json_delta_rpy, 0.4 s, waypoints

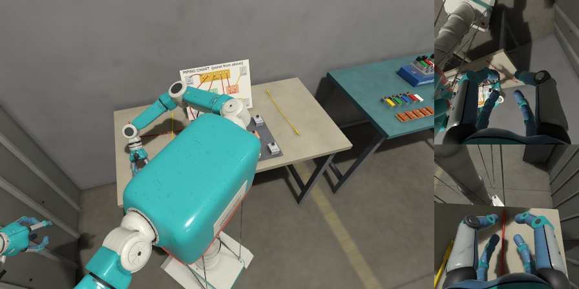R 352 3 83, -56 40 -73, 83 29 -48, 40, tips 0 -27 124, 27 0 124, 0 27 123, -27 0 123. L 303 399 333, 21 -48 -85, 39 84 -38, 40, tips 0 27 123, 27 0 123, 0 -27 123, -27 0 123. Base. Camera -271 289 1075, 35 -51 -79, -82 -58 1

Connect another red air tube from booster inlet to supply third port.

{"right": {"position": {"x": -30.3, "y": 14.2, "z": -49.3}, "rotation": {"roll": 0.0, "pitch": 0.1, "yaw": -1.0}, "grip": 0.26, "thumb": {"thumb_x": 0.0, "thumb_y": 3.9, "thumb_z": 0.0}, "index": {"index_x": -3.6, "index_y": 0.0, "index_z": 0.0}, "middle": {"middle_x": 0.0, "middle_y": -3.5, "middle_z": 0.0}, "ring": {"ring_x": 3.5, "ring_y": 0.0, "ring_z": 0.0}}, "left": {"position": {"x": -0.1, "y": 0.1, "z": -0.1}, "thumb": {"thumb_x": 0.0, "thumb_y": 0.5, "thumb_z": 0.3}, "index": {"index_x": -0.1, "index_y": 0.0, "index_z": 0.0}, "middle": {"middle_x": 0.0, "middle_y": 0.1, "middle_z": 0.0}, "ring": {"ring_x": 0.0, "ring_y": 0.0, "ring_z": 0.1}}}
